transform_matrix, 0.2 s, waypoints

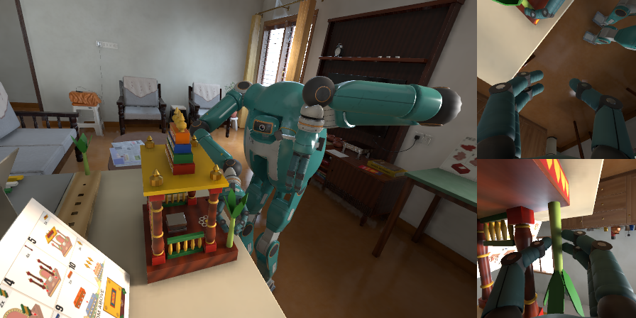R 504 238 104, 59 71 -38, -76 65 3, 13, tips 0 -15 146, 12 15 147, -12 15 146. L 381 339 272, 0 0 -100, -93 -36 0, 40, tips 0 29 145, 12 -28 146, -12 -28 146. Base. Camera 881 596 539, -66 -64 -38, -72 68 12
right matrix: -0.264 -0.760 0.594 0.504 -0.272 0.650 0.710 0.238 -0.925 0.026 -0.379 0.104; gripper: 0.013; thumb: 0.000 -0.015 0.146; index: 0.012 0.015 0.147; middle: -0.012 0.015 0.146
left matrix: 0.362 -0.932 -0.002 0.381 -0.932 -0.362 0.000 0.339 -0.001 0.002 -1.000 0.272; gripper: 0.040; thumb: 0.000 0.029 0.145; index: 0.012 -0.028 0.146; middle: -0.012 -0.028 0.146
base: 0.000 0.000 0.000

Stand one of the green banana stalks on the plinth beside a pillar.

right matrix: -0.264 -0.759 0.594 0.488 -0.273 0.650 0.709 0.217 -0.925 0.025 -0.379 0.105; gripper: 0.025; thumb: 0.000 -0.023 0.146; index: 0.012 0.023 0.147; middle: -0.012 0.023 0.146
left matrix: 0.362 -0.932 -0.001 0.381 -0.932 -0.362 0.000 0.339 0.000 0.001 -1.000 0.273
